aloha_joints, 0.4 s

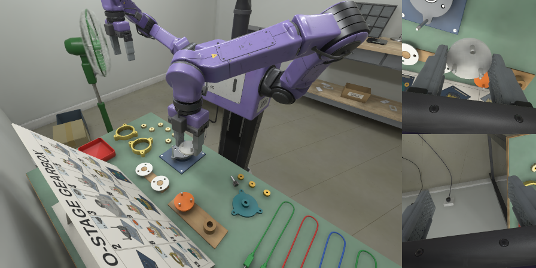R joints 166 72 51 112 6 -153 103, 363 -349 242, 0 0 -100, 0 100 0, 94. L joints 149 24 39 97 -13 -87 72, 494 151 133, 0 1 -100, -11 99 1, 53. Torso joints 630. Camera 770 424 501, -59 -49 -64, -66 75 3
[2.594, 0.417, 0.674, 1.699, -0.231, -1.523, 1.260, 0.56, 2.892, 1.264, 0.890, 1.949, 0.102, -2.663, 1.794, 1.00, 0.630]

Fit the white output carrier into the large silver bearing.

[2.606, 0.302, 0.780, 1.785, -0.203, -1.437, 1.300, 0.46, 2.891, 1.262, 0.891, 1.948, 0.102, -2.662, 1.794, 1.00, 0.630]
